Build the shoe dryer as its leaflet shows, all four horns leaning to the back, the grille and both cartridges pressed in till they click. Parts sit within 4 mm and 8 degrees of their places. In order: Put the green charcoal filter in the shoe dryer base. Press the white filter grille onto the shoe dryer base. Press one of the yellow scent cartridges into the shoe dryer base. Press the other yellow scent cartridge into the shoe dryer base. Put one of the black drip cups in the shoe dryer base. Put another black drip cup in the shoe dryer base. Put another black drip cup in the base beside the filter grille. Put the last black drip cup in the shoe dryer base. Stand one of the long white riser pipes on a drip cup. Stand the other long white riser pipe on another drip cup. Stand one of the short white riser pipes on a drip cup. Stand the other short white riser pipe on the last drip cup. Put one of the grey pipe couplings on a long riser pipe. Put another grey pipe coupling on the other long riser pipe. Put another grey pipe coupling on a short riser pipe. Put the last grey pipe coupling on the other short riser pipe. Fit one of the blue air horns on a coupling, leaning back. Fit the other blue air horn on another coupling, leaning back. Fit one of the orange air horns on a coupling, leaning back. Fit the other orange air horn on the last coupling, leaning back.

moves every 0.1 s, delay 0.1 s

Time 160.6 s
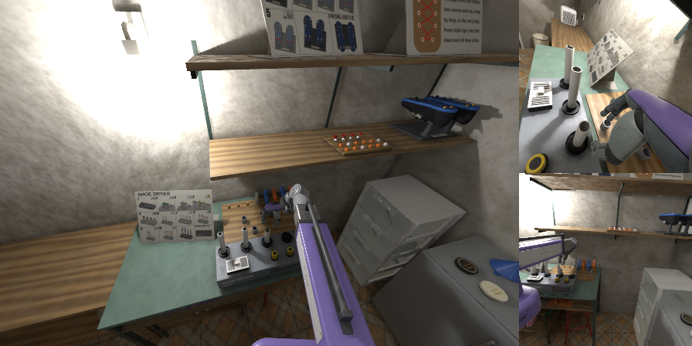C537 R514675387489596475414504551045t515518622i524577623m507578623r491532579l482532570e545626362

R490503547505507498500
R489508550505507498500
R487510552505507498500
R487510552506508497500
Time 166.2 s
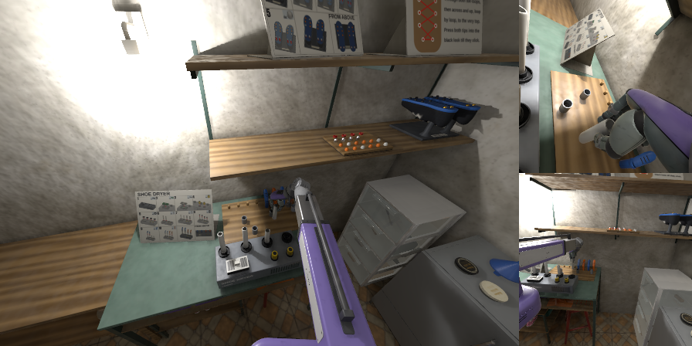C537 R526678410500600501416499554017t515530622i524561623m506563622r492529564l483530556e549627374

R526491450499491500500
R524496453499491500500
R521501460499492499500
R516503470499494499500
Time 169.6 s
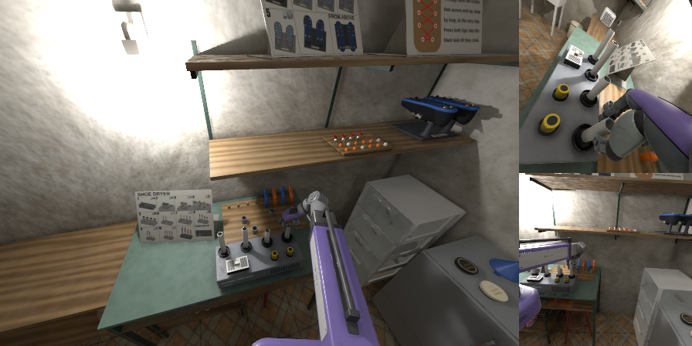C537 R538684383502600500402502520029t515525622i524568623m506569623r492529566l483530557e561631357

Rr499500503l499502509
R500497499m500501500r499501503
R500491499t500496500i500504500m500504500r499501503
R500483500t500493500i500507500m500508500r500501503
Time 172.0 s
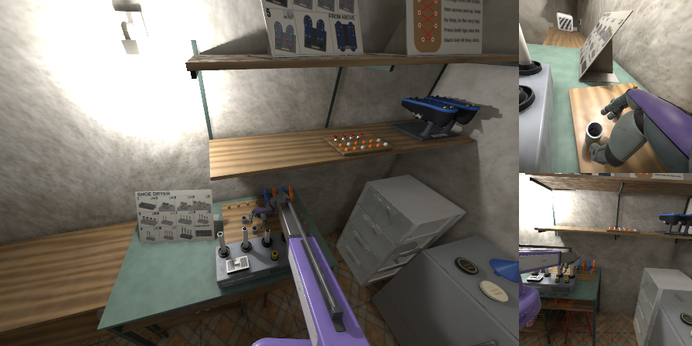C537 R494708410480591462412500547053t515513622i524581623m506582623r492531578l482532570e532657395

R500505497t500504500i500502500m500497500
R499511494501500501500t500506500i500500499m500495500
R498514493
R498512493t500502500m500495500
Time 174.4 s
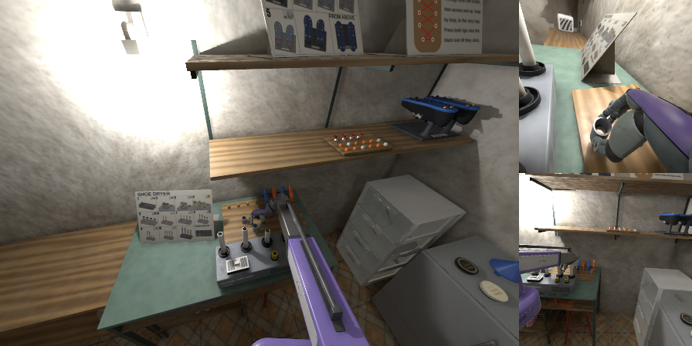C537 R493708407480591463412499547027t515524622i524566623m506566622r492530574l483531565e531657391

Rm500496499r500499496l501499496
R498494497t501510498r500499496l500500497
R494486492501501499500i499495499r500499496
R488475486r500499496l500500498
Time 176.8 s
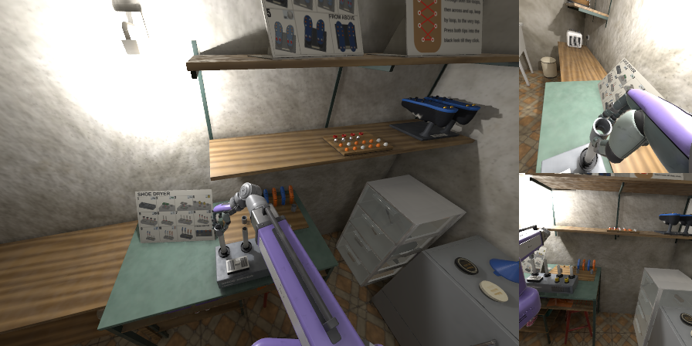C537 R458656365481592467413499549028t515523622i524566623m506566623r492529564l483531557e504613348

R501500499
R501502500501499501500
R502504500501499502500
R502506500
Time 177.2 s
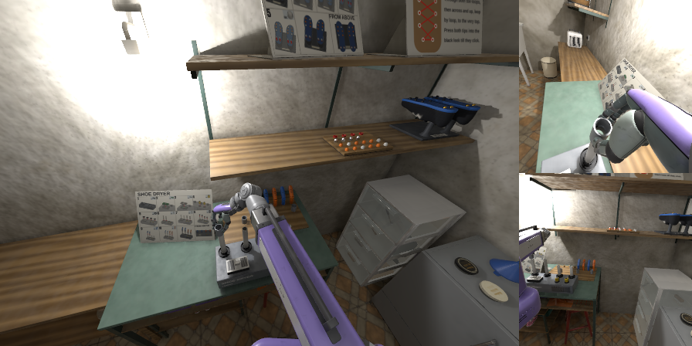C537 R458656365481592467412499548027t514523622i524565623m506566623r492529564l483531557e504613348

R501508499
R501509499
R501508498
R502507498
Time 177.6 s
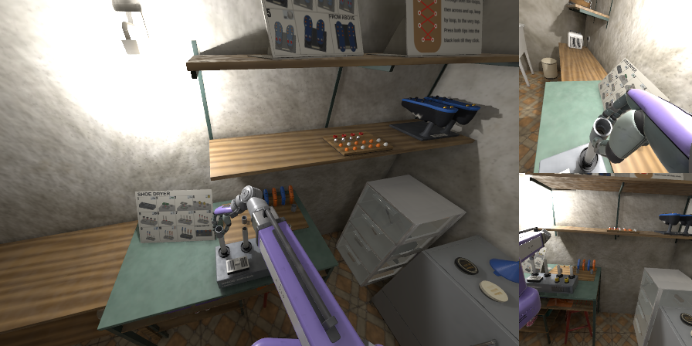C537 R458660365480592467412498548027t514523622i524565623m506566623r492529564l483531557e504616348

R501505499
R501502499
R501500499
hold
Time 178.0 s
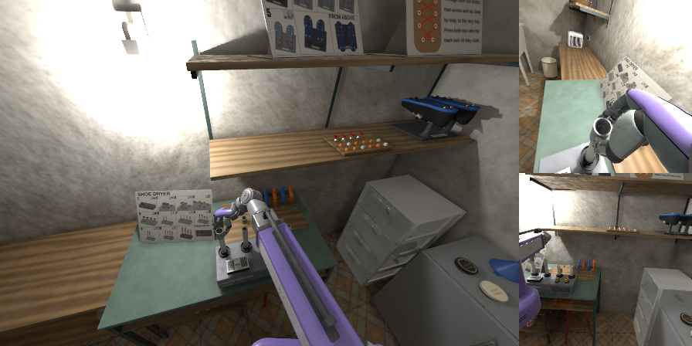C537 R458662365480592467412498548027t514523622i524565623m506566623r492529564l483531557e504618348

hold
R501500500t501505499i500498500m500498499
Rt499500500i500499500m500500501r500499500
Rt500499500i500501500m500501500r500499500
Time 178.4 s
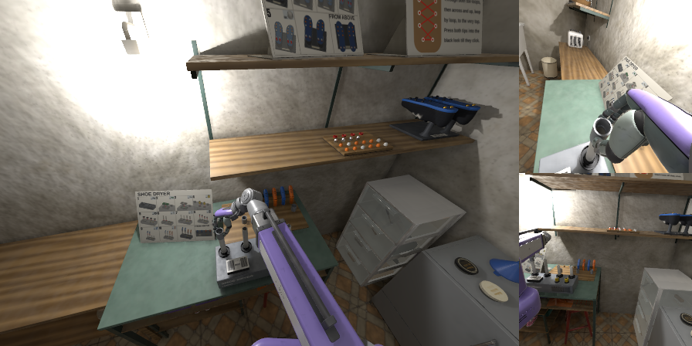C537 R458662365480592467412498548028t514523622i524566623m506566623r492529564l483531557e505618348

Rr500500499
Rt500499500i500501500m500501500r500501500
Rt500499500i500501500m500502500
Rt500495500i500505500m500505500
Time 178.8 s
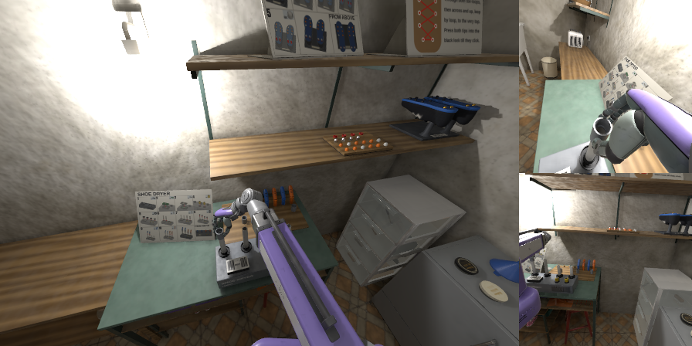C537 R458662365480592467412498548030t514522622i524567623m506567623r493528564l483531557e505619348

Rt500494500i500510500m500509500r499500503l499501504
Rt501496500l500500508
Rt501500500r499501509l500500510
Rl500500506
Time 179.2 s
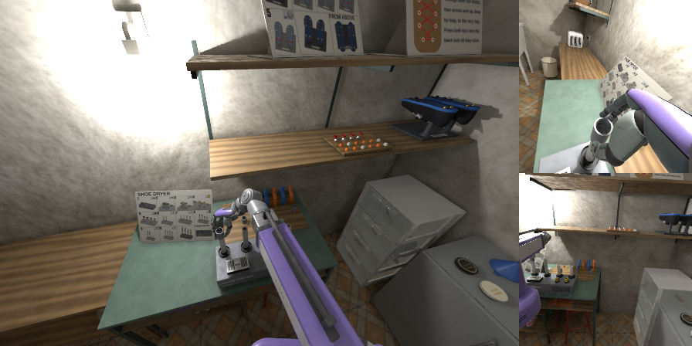C537 R458662365480592467412498548042t514517622i524574623m506574623r492529567l482532559e505619348

R502497501m500501500r500502506l500501504
R504492505t500497500i500504500m500505500r500501503l500501502
R507487509t500496500r500501503l500501502
R510484514500501500500t500496500l500501504
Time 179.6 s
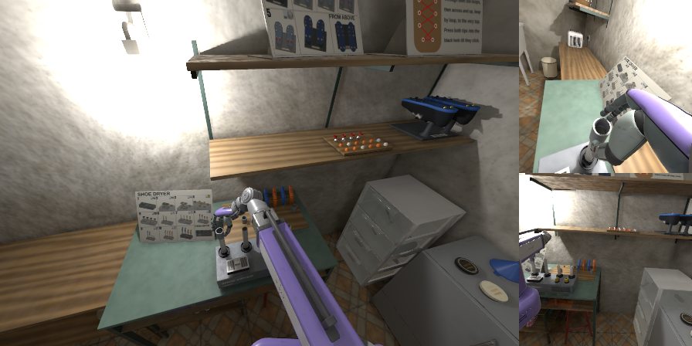C537 R459661366480592467412498548046t515517622i524578623m506578623r492531576l482532567e505618348

R512489517
R512501521501503499500
R513515525501504499500l500500501
R515528530501504499500
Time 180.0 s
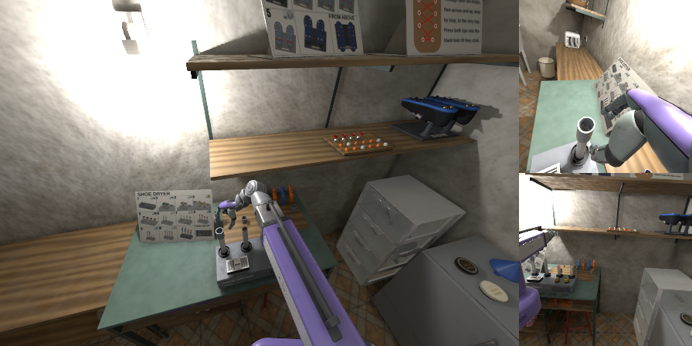C537 R463658373479593468413498550053t515514622i524581623m506581623r492531578l482533570e508615354

R515536534
R514538538500501500500
R513537540499500500500
R513537540
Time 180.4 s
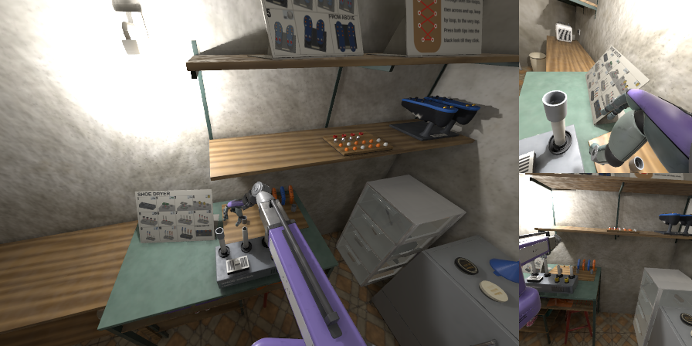C537 R469672387479593469415498553053t515513622i524581623m506582623r492531578l482532570e512626367

R513538541499499500500
R513537541499499500500
R512536541499499500500
R512536540499498500500
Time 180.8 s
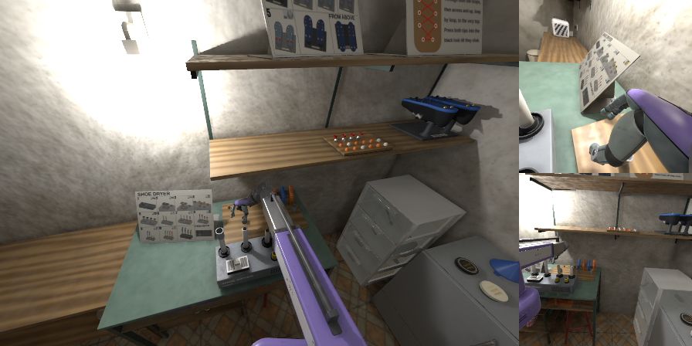C537 R473686402479592466414499552053t515513622i524581623m506582623r492531578l482532570e515640385

R512536540
R513533538500499500500
R511528530500499500500
R508520522500499500500
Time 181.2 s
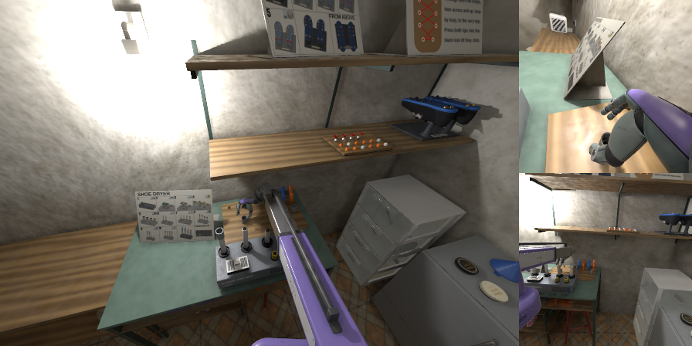C537 R474700420480591464413500549053t515513622i524581623m506582623r492531578l482532570e515652406

R505512513
hold
hold
hold
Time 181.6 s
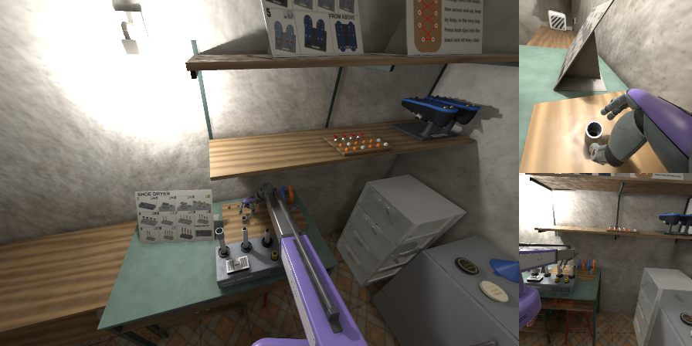C537 R477708429480591463412500548053t515513622i524581623m506582623r492531578l482532570e517658413

hold
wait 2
R500498499
hold
hold
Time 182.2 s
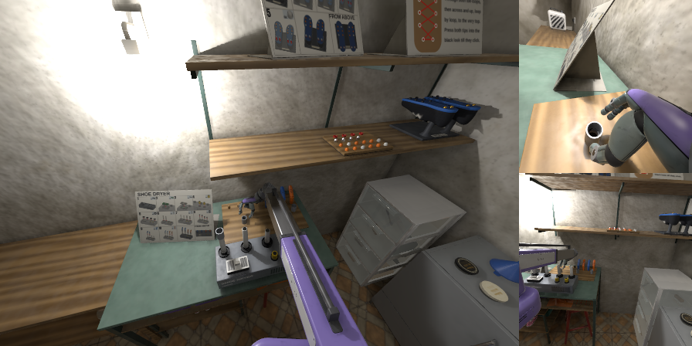C537 R477708429480591463412500548053t515513622i524581623m506582623r492531578l482532570e517657413

hold
R500505496500499501500t500503500i500501500m500496500
R500512493t500505500i500499500m500494500
R499515492
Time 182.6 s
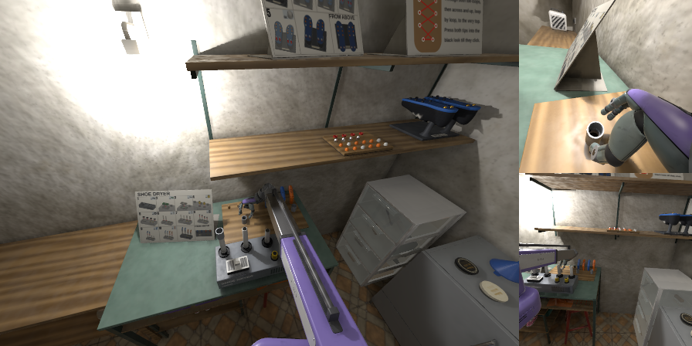C537 R477709428480591463412500547051t515514622i524581623m506580623r492531578l482532570e517658413

R498513493m500494500
R499508495m500494500
Rt500501500m500494500
R501499499t500502500m500494500
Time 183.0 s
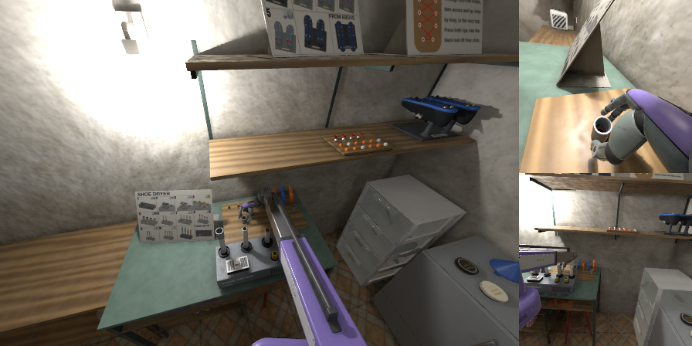C537 R476714426480591463412500547043t515518622i524580623m506572623r492531578l482532570e516663411

R501499499t500502500m500494500
Rt500504500i500499500m500494500
Rt500505500m501494500
Rt500505500m501494500
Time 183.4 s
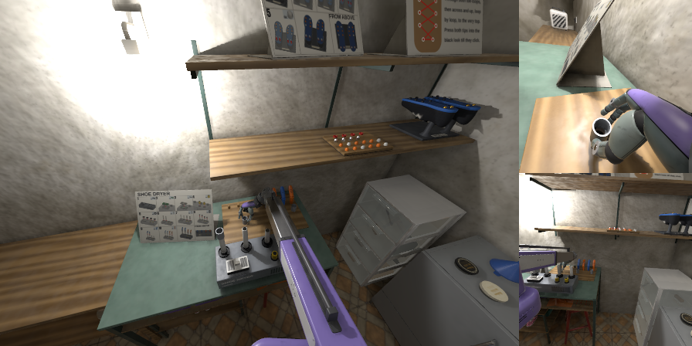C537 R476714426480591463412500547037t515521622i524580623m506565623r492531578l482532570e516663410

Rt500503499i499503500m500497499
Rt500508498i499501500m499495497r500499497l501499498
R501497499t501512497i499498500m499494497r500499496l501499496
R501495499m500493497r500499496l502499496
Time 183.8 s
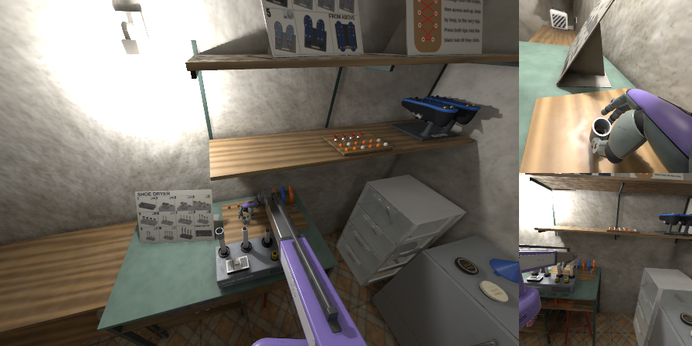C537 R476714426480591463412500547035t516522622i523581623m506564623r492531577l482532569e516663410

R501492499i500497500m500492497r500499496l502499496
R501489499t500509498i500497500m500490497r500499496l502500496
R501487499t499510498r500499496l501499496
R501486499t499513497i500496499m499487496r500499496l501499496
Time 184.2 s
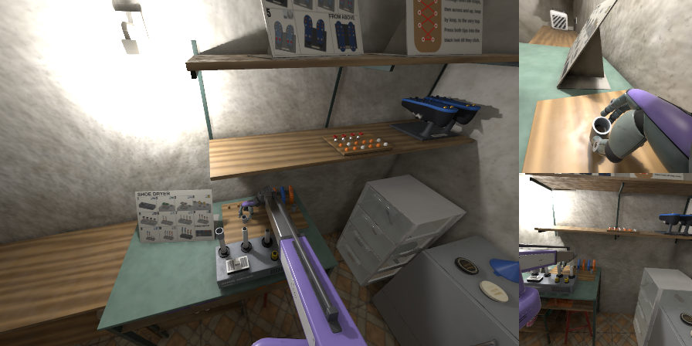C537 R476711426480591463412500547032t516524622i523577623m506565624r492530573l484531564e516661410

R501489499i500496499r500499496l500499496
Rm499486495r500499496
Rm500486495r500499496
Rr500499496l500501499
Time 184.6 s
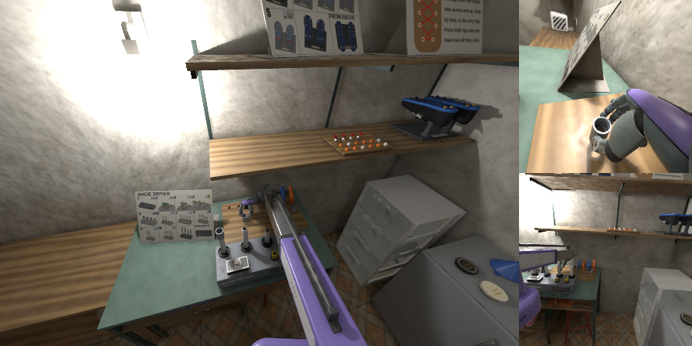C537 R476708426480591463412500547029t516525622i523573622m506565624r492528568l484530559e516658410

hold
R501494495
R502486488500501500500r500501498l500501499
R504475479501503499500
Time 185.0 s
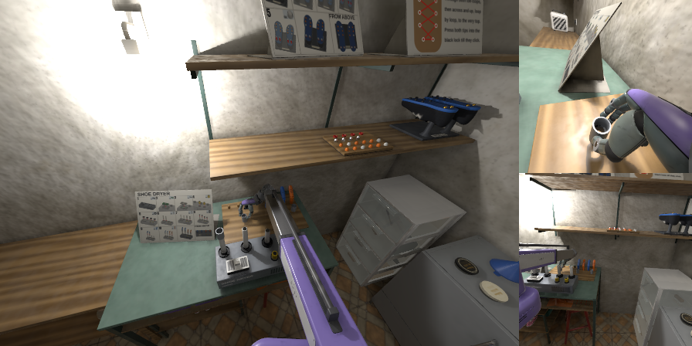C537 R476707425480591463412500547029t516524622i523573622m506564625r492528566l483531558e516657410

R506465471502504498500
R507461466503504498500r499501498l501500500
R507458463503504498500
R507458463502504499500
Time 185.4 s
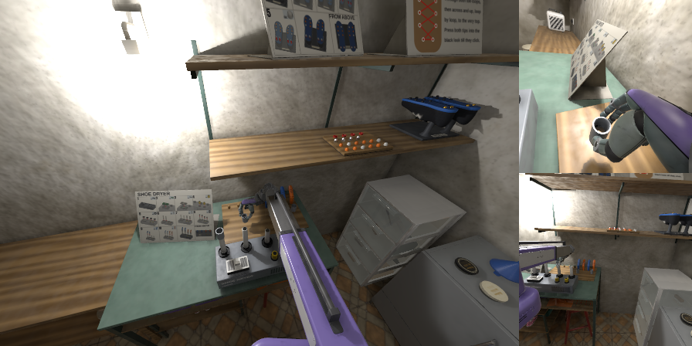C537 R478693413480592468415500552029t516524622i523573622m506564625r492529564l483531556e518645396

R507457463502504499500
R507457464502504498500
R507457465502504498500
R506457466
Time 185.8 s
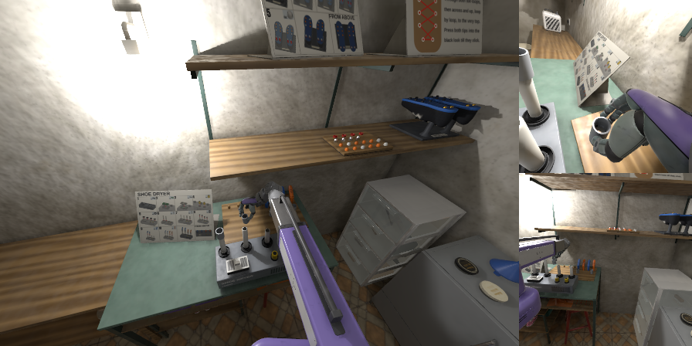C537 R484677397480594473419500559029t516524622i523573622m506564625r492529564l483531556e523631375

R505456468500500499500
R504458471499498500500
R502464475497495501500
R501474476496493502500
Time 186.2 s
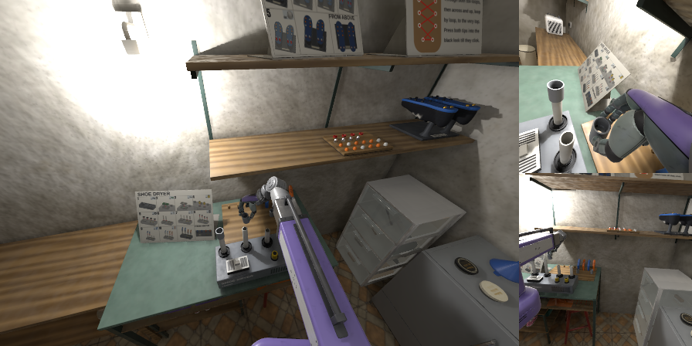C537 R486660384481595473419501559029t516524622i523573622m506564625r492529564l483531556e524616361

R500486475495492503500
R499496476495493503500
R499501480496494502500
R500503486497496501500
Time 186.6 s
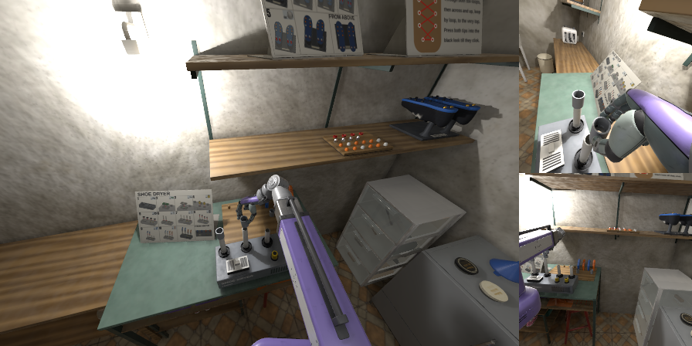C537 R485655374481592466414501550029t516524622i523573622m506564625r492529564l483531556e525612356

R501501493
hold
hold
Rt499512497m499485494
hold
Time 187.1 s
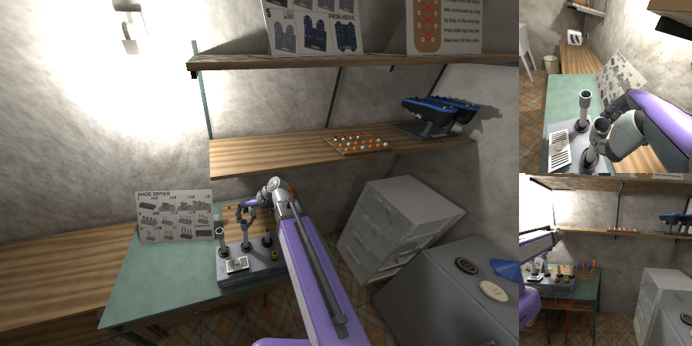C537 R485656372482591464412501548029t516524622i523573622m506564625r492529564l483531556e525613355

hold
R501500500
hold
hold
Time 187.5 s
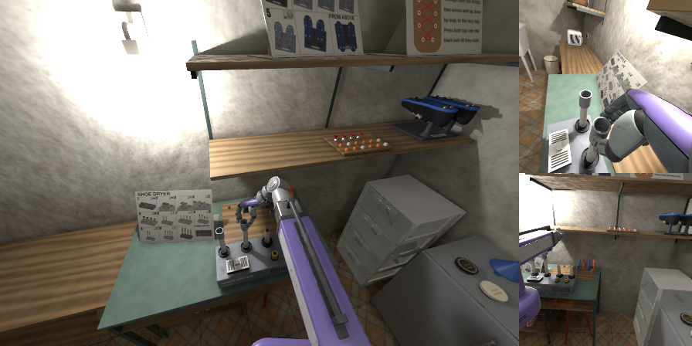C537 R485656372482591464412502548029t516524622i523573622m506564624r492529564l483531556e525613355

hold
R502499499502500504500
R503498499503500507500
R504499498503500507500
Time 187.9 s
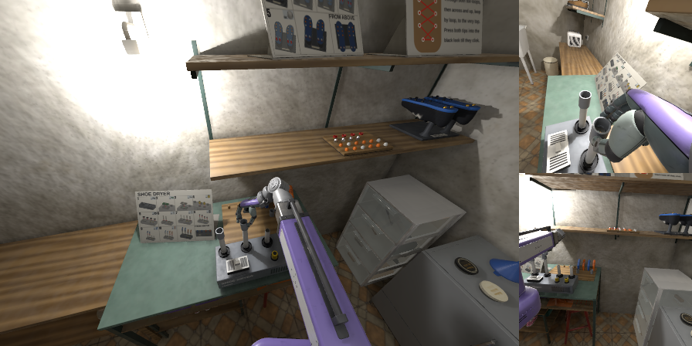C537 R485656372479591465412498548029t516524622i523573622m506564624r492529564l483531556e526613355

R503499499502500506500
hold
hold
hold
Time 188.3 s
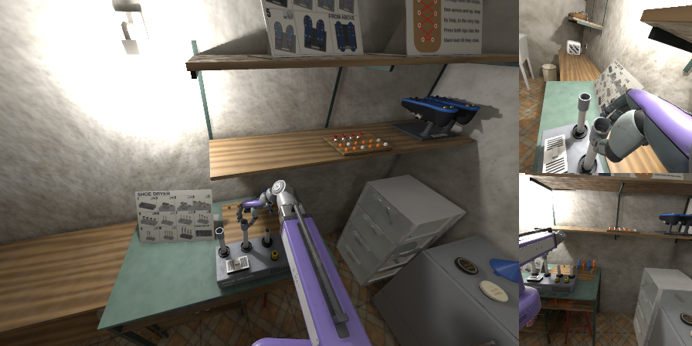C537 R485656372472590467413491548029t516524622i523573622m506564624r492529564l483531556e529615353

R501503499
R500506499
R500506500
R501506500
R502507499
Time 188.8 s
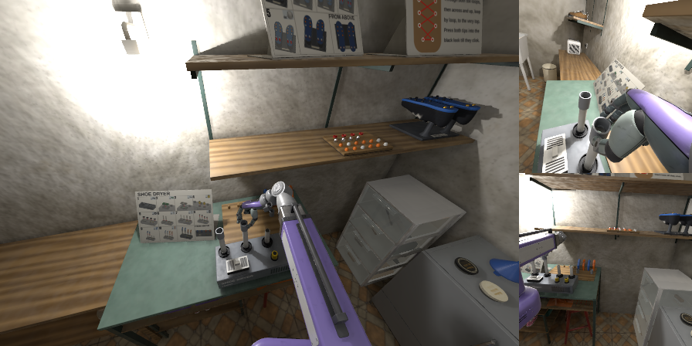C537 R485658372473590467413491548029t516524622i523573622m506564624r492529564l483531556e529617353

R502508498
R501508498
R501507499
R501504499
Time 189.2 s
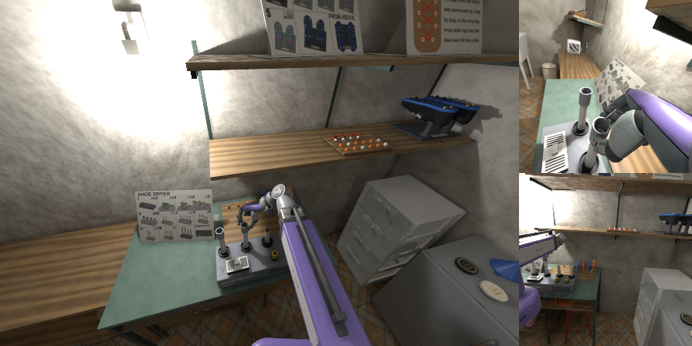C537 R485661372472590467413491548029t516524622i523573622m506564624r492529564l483531556e529620353

hold
hold
Rt498509498m500489495r500500499
R501500499t499503500m500496499
Rt500499500m500501500r499500500l499500500
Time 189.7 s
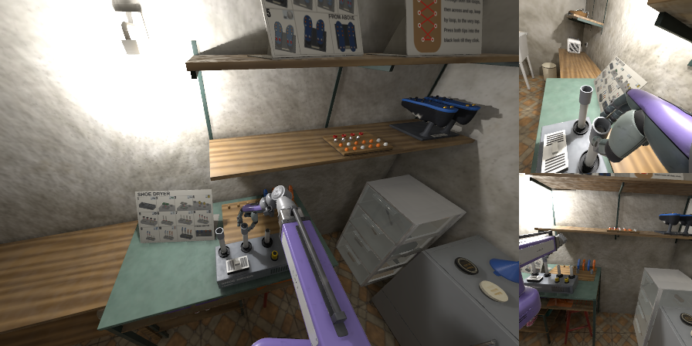C537 R485662372473590467413491548029t516524622i523573622m506564624r492529564l483531556e529621353

Ri500501500r499500500l499500500
R501500500t500499500i500502500m500501500r500501500l501500500
Rr501500500l501500500
Rt500497499i500504500m500503499
Rt500494500i500507501m500508499r500500503l500500502
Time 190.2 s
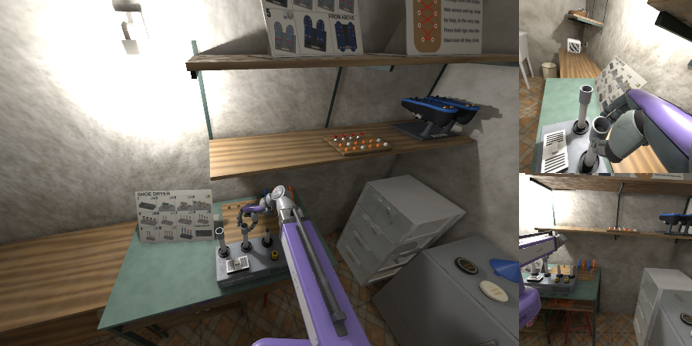C537 R485663372473590467413491548033t516522622i523574622m506566625r492529565l483531556e529621353

Rt499495500m500509499r500499506l500500508
Rt499498500m500509499r499502510l500500510
Ri501500500m500505499l500501510
R502497501t500498500i501502500m500505500
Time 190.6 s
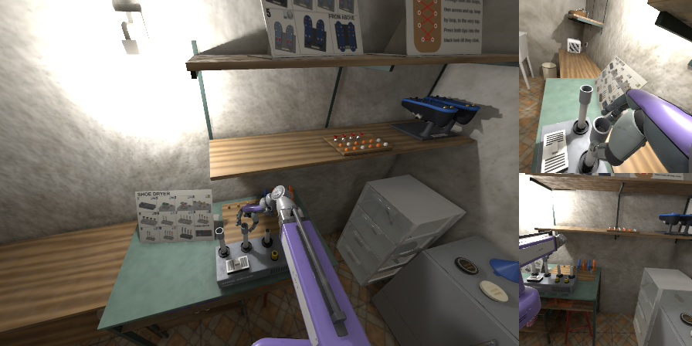C537 R485663372473590467413491548046t515517622i523581623m506576623r492529573l483531564e529621353

R505493504t500496500i500504500m500505500r500501503l499501504
R509488508i500503500
R512484513r500500502l500501502
R515486519500502500500i500498500l500500502
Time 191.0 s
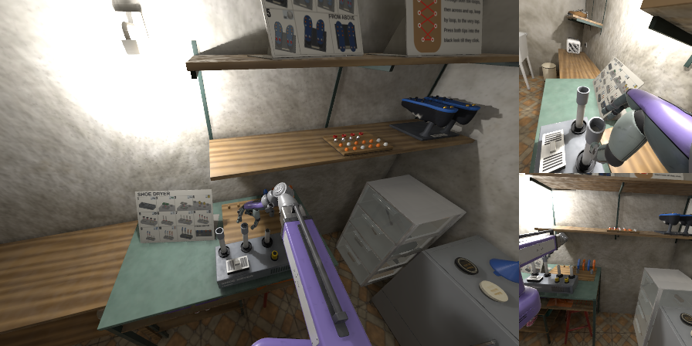C537 R488659374473590467413491548054t515514622i524584623m506582623r492531577l482532569e530619355

R518495523500504500500
R520507528500505499500
R523519534500507498500
R523527537499509498500
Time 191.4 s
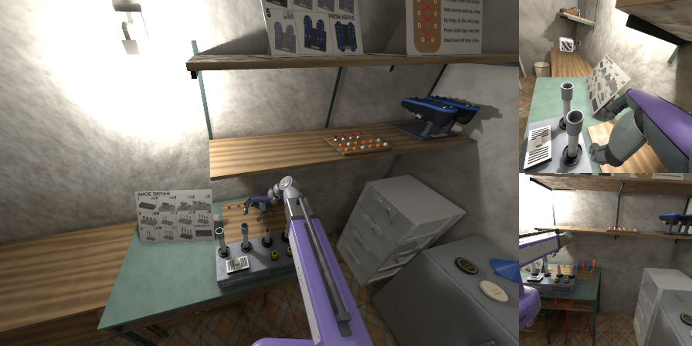C537 R495659385472591469416492553054t515513622i524583623m506582623r491531578l481532570e536617362

R524531538499509499500
R523533538500509499500
R523534539500509499500
R521533538500508498500
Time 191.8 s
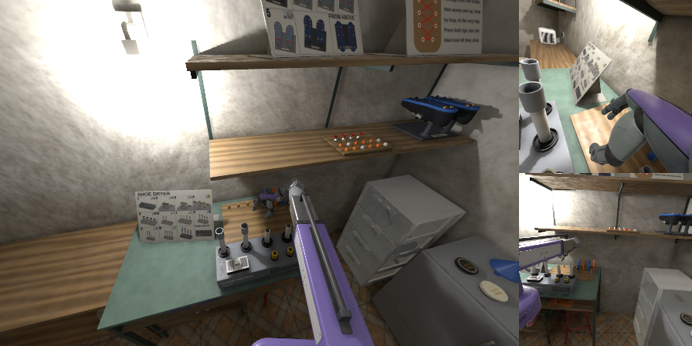C537 R504673401469590471423494563054t515513622i524582623m506582623r491531578l481532570e543627374

R521534537500508498500
R521534538499509498500
R522534538499509499500
R522534537500508499500
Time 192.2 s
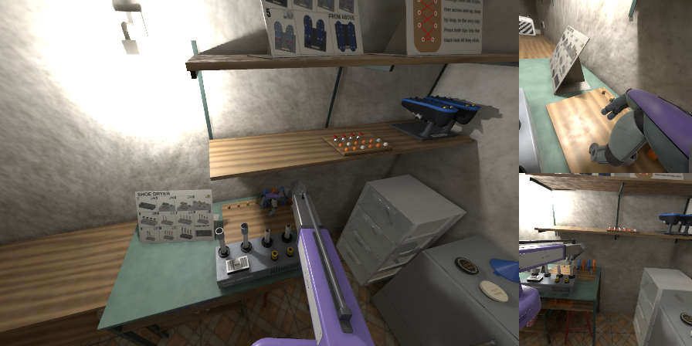C537 R513687417467590472431497572054t515513622i524582623m506582623r491531578l481532570e549639387

R521534537500508499500
R520533536500508498500
R519531533500508498500
R516526527500506499500
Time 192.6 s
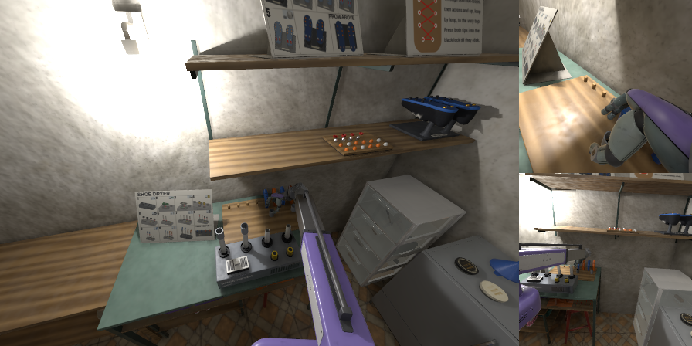C537 R516705432466591474438499579054t515513622i524582623m506582623r491531578l481532570e551654399

R512520519500505500500
R507512510
R504504504
hold
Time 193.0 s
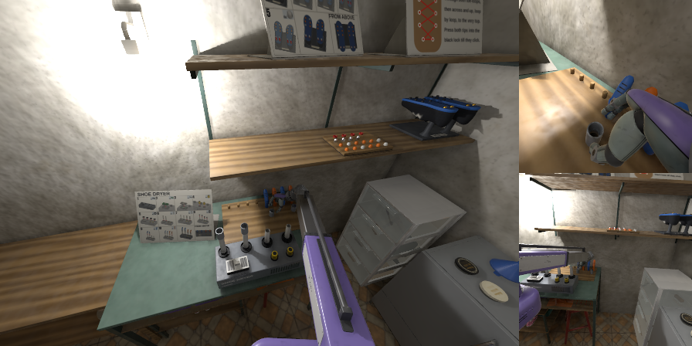C537 R520712439465590476443499582054t515513622i524582623m506582623r491531578l481532570e555662406

hold
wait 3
R499498498
hold
hold
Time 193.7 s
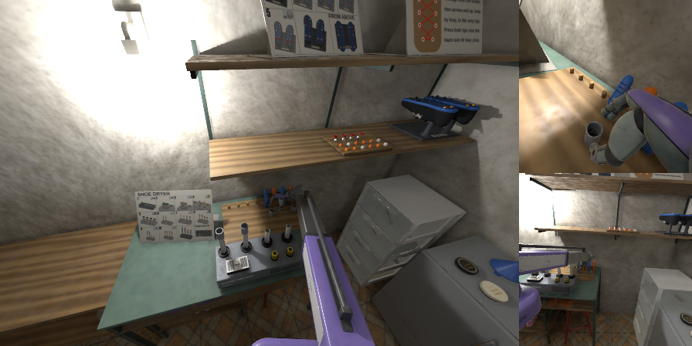C537 R521712440465591476443499582054t515513622i524582623m506582623r491531578l481532570e555662406

hold
R498506497500500499500t500503500i500501500m500496500
R496512495t500505500i500499500m500494500
R495514495t500504500
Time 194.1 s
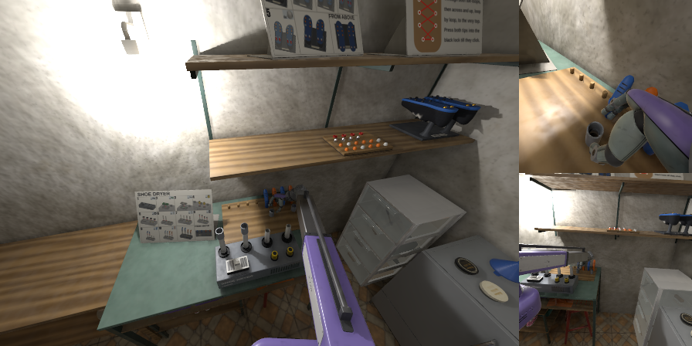C537 R520713439465591476443500582053t515514622i524583623m506581623r491531578l481532570e554663406

R495513495499501500500i500499500m500494500
R497508497m500494500
R499503498500500500500t500501500i500499500m500494500
Rm500494500
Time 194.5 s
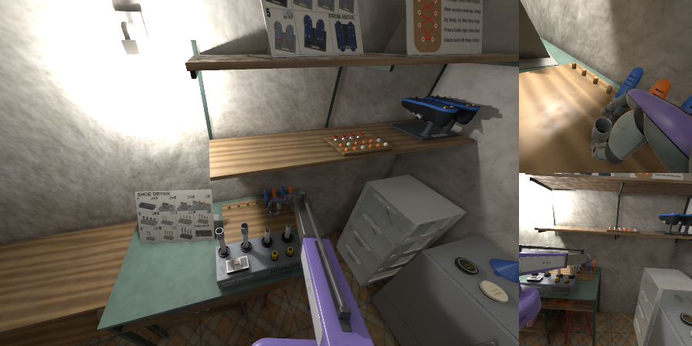C537 R518719438466591476443501582045t515518622i524582623m506574623r491531578l481532570e552668405

Rt500502500m500494500
Rt500503500m500494500
Rt500504500m500494500
Rt500504500i500504500m500494500
